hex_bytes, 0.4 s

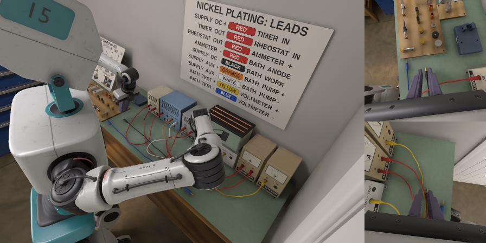R 170 695 526, 27 93 -26, -68 -1 -73, 17. L -275 695 940, -27 93 25, 68 0 73, 16. Base. Camera 778, 5 63 78, 100 -7 0

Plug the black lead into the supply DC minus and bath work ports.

7E482783C87D7C77CBDE57C580384A80480E7F0DEF800800800
